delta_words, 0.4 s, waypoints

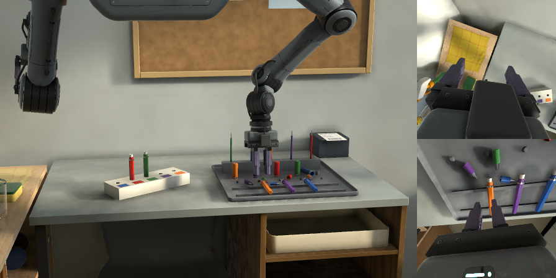R 161 512 1757, 2 99 -14, 98 1 21, 24. L -547 253 1868, -24 90 37, 94 13 30, 94. Base. Camera 579, 0 23 97, 100 0 0

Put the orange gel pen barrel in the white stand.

R right 14 down 4 near 2 tipnear 7 cw 5 tipright 1 L right 0 tipaway 0 B500500500
